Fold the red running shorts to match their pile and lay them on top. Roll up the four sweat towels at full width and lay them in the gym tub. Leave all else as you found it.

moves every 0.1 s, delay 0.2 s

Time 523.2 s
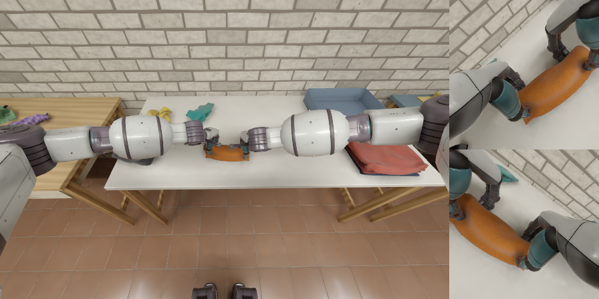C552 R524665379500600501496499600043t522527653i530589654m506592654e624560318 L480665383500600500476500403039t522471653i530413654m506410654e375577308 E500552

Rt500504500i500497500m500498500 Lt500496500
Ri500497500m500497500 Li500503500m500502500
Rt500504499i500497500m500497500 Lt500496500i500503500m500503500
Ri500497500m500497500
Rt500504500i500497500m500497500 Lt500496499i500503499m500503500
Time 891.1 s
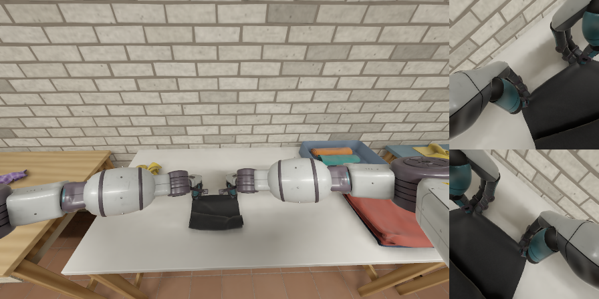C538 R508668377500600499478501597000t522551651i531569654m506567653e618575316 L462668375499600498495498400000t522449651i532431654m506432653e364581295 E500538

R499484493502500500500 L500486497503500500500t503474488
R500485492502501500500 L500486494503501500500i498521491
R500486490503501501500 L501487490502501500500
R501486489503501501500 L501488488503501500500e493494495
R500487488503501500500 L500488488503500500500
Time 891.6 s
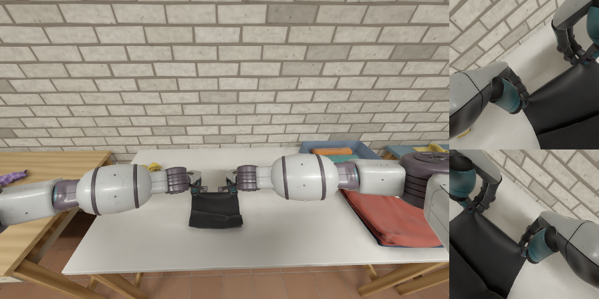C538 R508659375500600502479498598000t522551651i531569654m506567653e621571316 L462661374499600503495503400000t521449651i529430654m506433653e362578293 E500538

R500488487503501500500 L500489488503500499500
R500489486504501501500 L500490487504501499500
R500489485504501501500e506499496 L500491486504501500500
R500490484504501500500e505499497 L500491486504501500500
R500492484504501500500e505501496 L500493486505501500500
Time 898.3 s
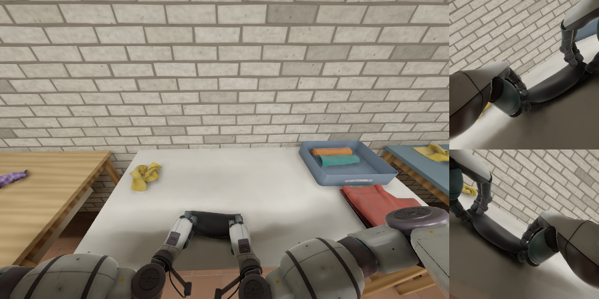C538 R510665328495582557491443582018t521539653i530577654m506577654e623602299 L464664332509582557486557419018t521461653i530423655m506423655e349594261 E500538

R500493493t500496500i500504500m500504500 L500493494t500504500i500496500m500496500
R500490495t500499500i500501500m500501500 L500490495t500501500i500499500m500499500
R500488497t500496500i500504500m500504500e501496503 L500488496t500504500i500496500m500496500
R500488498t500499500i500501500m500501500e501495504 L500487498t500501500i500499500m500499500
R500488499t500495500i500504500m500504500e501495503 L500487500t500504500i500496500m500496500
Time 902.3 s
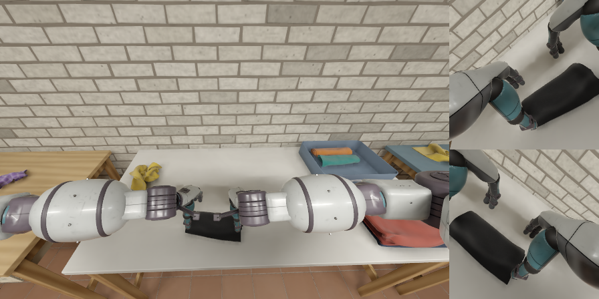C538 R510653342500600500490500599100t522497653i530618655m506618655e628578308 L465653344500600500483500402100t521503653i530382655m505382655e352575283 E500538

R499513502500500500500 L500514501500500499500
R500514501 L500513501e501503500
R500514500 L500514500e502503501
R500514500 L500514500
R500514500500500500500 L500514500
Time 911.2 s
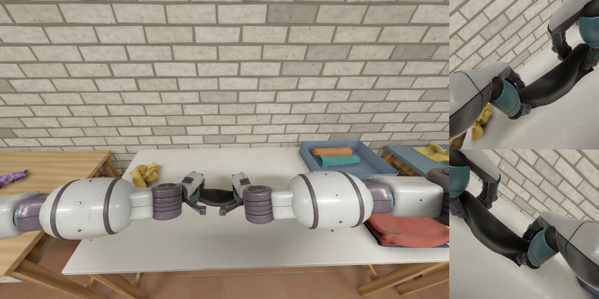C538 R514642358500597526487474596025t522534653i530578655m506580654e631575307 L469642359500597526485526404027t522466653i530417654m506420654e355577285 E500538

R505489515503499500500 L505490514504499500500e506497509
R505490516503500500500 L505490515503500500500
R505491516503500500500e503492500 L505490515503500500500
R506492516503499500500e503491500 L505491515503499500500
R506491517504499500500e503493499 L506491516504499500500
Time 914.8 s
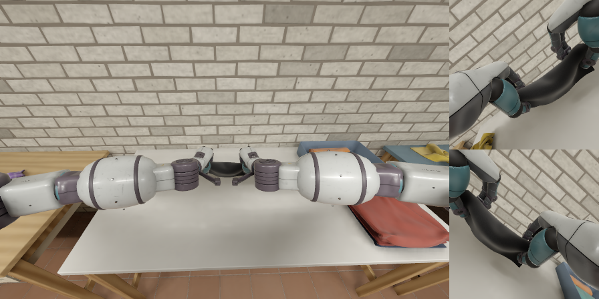C538 R522628386500591542485458590026t521535654i530581655m506581654e635567305 L477628386500591542487542410021t522462653i530419654m506421654e365576298 E500538

Li501500500 B501482500
Rt500501499 Lt501500500 B501480500
B501478500
Li499500500 B501476499
B501475499
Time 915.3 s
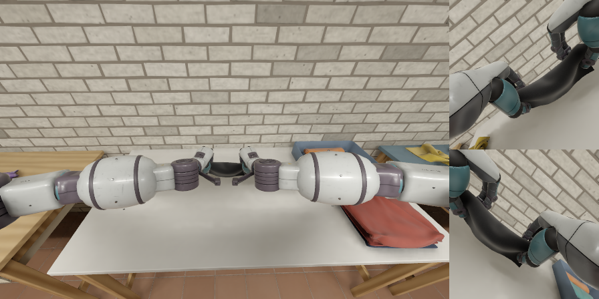C538 R522628386500591542485458590025t521536653i530581655m506581654e635567305 L477628386500591542487542410022t522463653i531419654m506422654e366576298 E500538

Lt499500500 B501474500
Rt501500500 B501472500
B501470500
B502469500
B502468500
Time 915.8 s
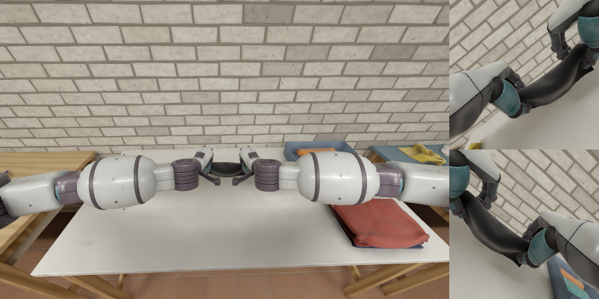C538 R522628386500591542485458590025t521535653i530581655m506581654e634567305 L477628386500591542487542410023t522464653i529419654m506422654e364576298 E500538

B501466499
B501465500
B502464500
B502464500
Rt499500499 B502463499
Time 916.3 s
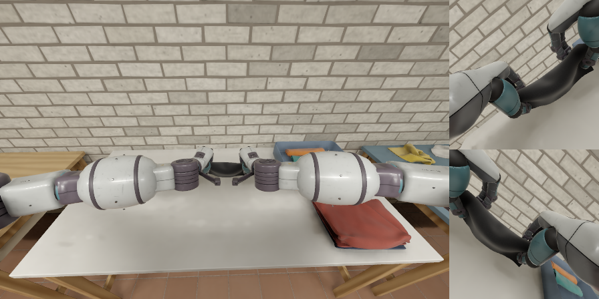C538 R522628386500591542485458590025t522535653i530581655m506581654e633567305 L477628386500591542487542410023t521464653i529419654m506422654e364576299 E500538

B501462500
R500500500 B501461500
B502460500
B502459499
Rt500501500i500497499 B502459499
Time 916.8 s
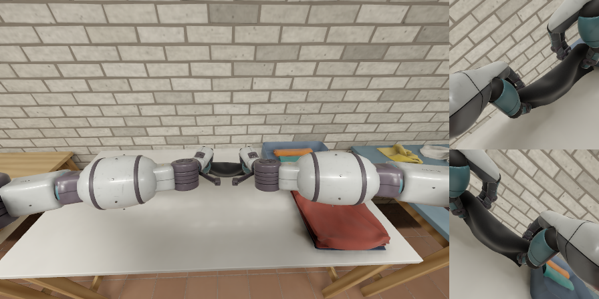C538 R522628386500591542485458590026t521535652i530581655m506581654e633567305 L477628386500591542487542410023t521464653i529419654m506422654e364576298 E500538

Rt501504500i500495499m500498500 B502459500
B502459500
B502459500
Rt500502500i500498500 B502460500
Rm500499500 B501460500
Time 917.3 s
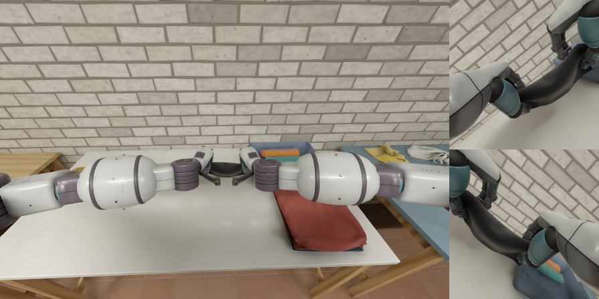C538 R522628386500591542485458590021t522537653i530577654m506580654e633567305 L477628386500591542487542410023t521464653i529419654m506422654e364576298 E500538

Rt500501500i500499500 B501460499
B502460499
Rm500499500 B502460500
Rt500499500 B502460500
B502461500
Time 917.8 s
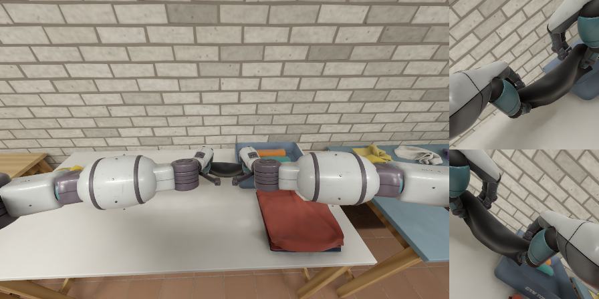C538 R522628386500591542485458589020t521538653i530577654m506579654e633567305 L477628386500591542487542410023t521464653i529419654m506422654e364576299 E500538

B502463500
B501464500
B501464499
B501465499
B502467500
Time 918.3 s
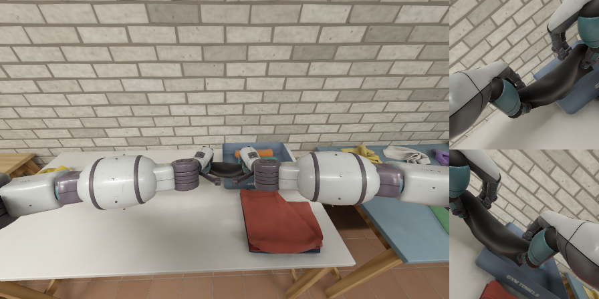C538 R522628386500591542485458590021t521536653i530577654m506578655e633567305 L477628386500591542487542410023t521464653i529419654m506422654e364576298 E500538

B502468500
B501469500
B501470500
B501472500
B501474499
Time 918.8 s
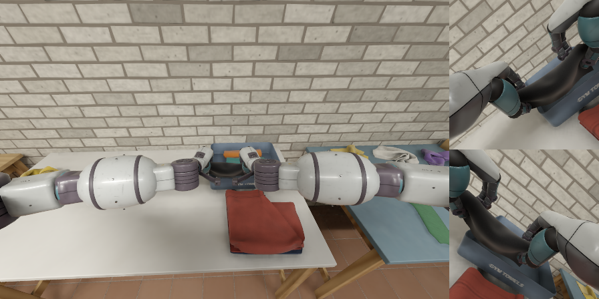C538 R522628386500591542485458590021t521536653i530577654m506578655e634567305 L477628386500591542487542410023t521464653i529419654m506422654e364576298 E500538

L500500500 B501475499
B501477500
B501479500
B501480500
B501482500
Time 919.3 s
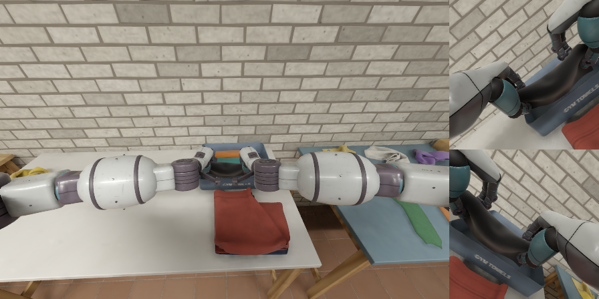C538 R522628386500591542485458590021t521536653i530577654m506578655e634567305 L477628386499591542487542410023t521464653i529419654m506422654e365576298 E500538

B501484500
B501486500
B501488500
B500490500
B500492500
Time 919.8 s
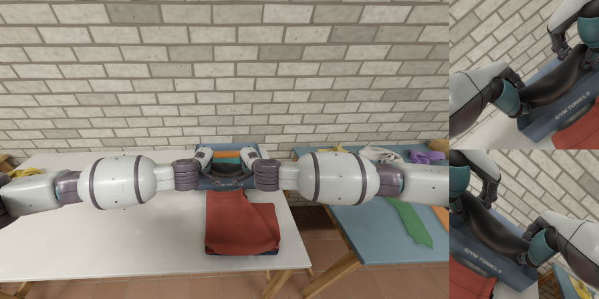C538 R522628386500591542485458590021t521536653i530577654m506578655e634567305 L477628386499591542487542410023t521464653i529419654m506422654e365576299 E500538

B500494500
hold
B500499500
hold
hold
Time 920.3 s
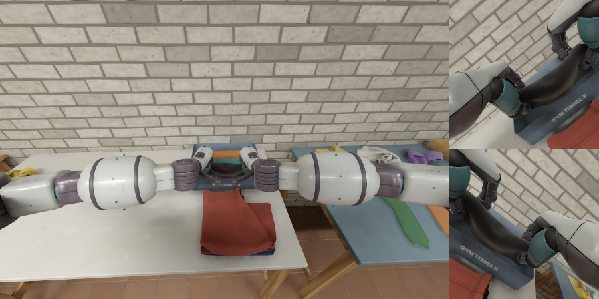C538 R522628386500591542485458590021t521536653i530577654m506578655e635567305 L477628386499591542487542410023t521464653i529419654m506422654e366576299 E500538

hold
hold
R501500501 L501500501
R500500503 L500500503
R500500506 L500500505
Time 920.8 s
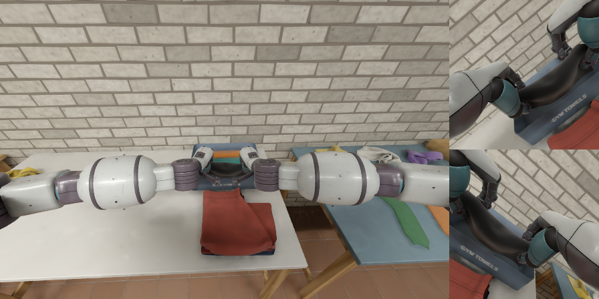C538 R522628386500591542485458590021t521536653i530577654m506578655e635567305 L477628386500591542487542410023t521464653i529419654m506422654e366576299 E500538

R501500507 L501500507
R502500509499500500500 L501500508
R502501510 L501500510499499500500
R502501512499499500500 L502501512
R502502514 L502501513
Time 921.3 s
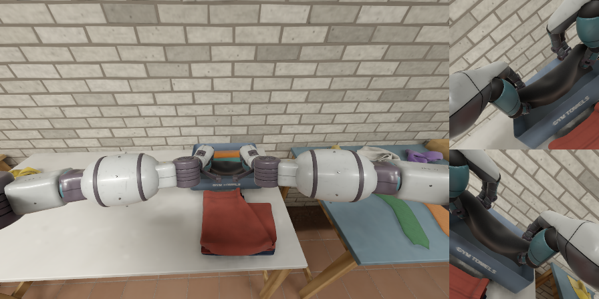C538 R522628390500591542485459590021t521536653i530577654m506578655e635567306 L478628389499591542487542410023t521464653i529419654m506422654e367576300 E500538

R502501515e497496504 L502502513
R501502514 L502502513499499500500
R501502514499499501500 L501502513e506496507
R502503514 L501502513
R502502514 L502502513499500500500
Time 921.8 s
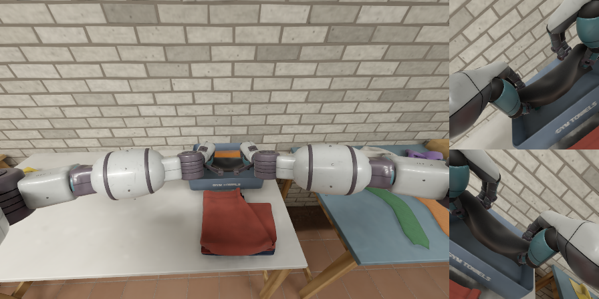C538 R523629397500591541484460590021t521536653i530577654m506578655e633566308 L479629396499592540489540409023t521464653i529419654m506422654e370577303 E500538

R501503514 L502503513
R502503514499499500500 L501503514
R502504514 L501504514500499500500
R502503514e495497505 L501503514499499500500
R501504514499500500500 L501504513
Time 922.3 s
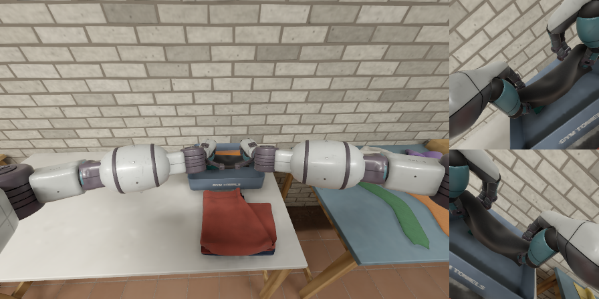C538 R524631405499592539483462591021t521536653i530577654m506578655e631566309 L479631403499592539489539408023t521464653i529419654m506422654e373576306 E500538

R501503514 L501504513
R500505514499499500500 L500505513500499500500e507499506
R501505514 L501504514499499500500
R501505514 L501504514
R500506513 L501506513
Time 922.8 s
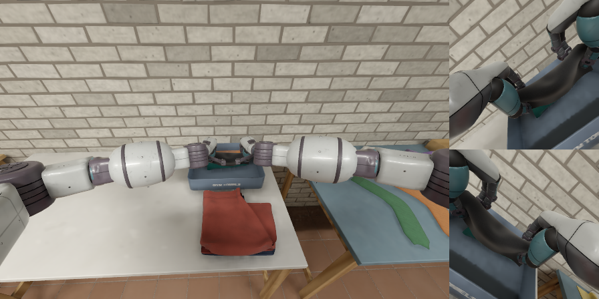C538 R524633413499593537482463591021t521536653i530577654m506578655e629565312 L479633411498593538490537408023t521464653i529419654m506422654e377576309 E500538

R500506513499500500500 L500506512
R500506513 L499506513
R500506512e493499505 L500507513499500500500
R500508512 L500508512
R500507512500500500500 L500507512
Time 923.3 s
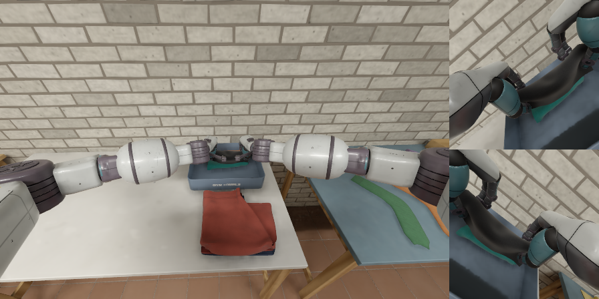C538 R524637420499593536482464592021t521536653i530577654m506578654e625567314 L479636418498593537490536407023t521464653i529419654m506422654e381577311 E500538

R500510511499500500500 L500510511
R500509511 L500509511500500499500e506501504
R500510510 L500510510499500499500
R500512508499500500500 L500511508
R500513505 L500513505499500500500
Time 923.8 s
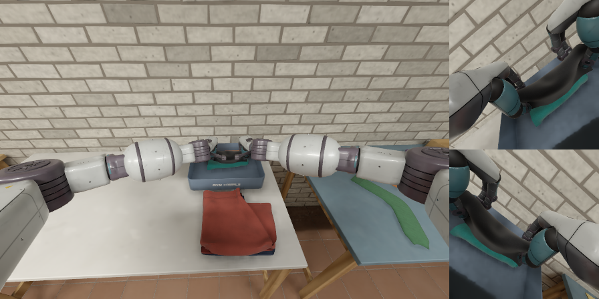C538 R524641426499594535482465592021t521536653i530577654m506578654e621568317 L479641424498594535491535407023t521464653i529419654m506422654e385579313 E500538

R500513502499500500500 L500513503499500500500
R500514501499500500500e496504502 L500514501499500500500
R500514500499500500500e496503502 L500515499499500500500
R500514499499500500500 L500515499499500500500
R500514499498500500500 L499514499498500500500
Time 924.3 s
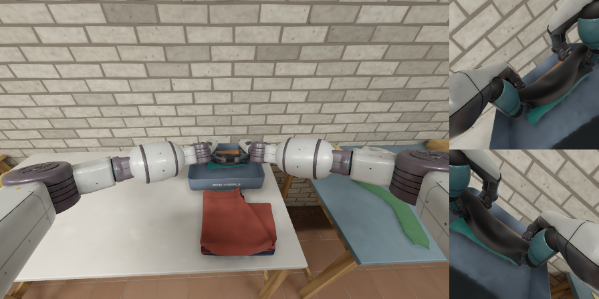C538 R524649428499594533481467593021t521536653i530577654m506578654e618571318 L479648426499594533491533406023t521464653i529419654m506422654e387581314 E500538

R500514498497500500500 L500513498498500500500
R500513496497500500500 L500512496497500500500e502500501
R500511492497500500500 L500511492497500500500
R500509489497500500500 L500508490497500500500
R500508488497500500500 L500508488497500500500
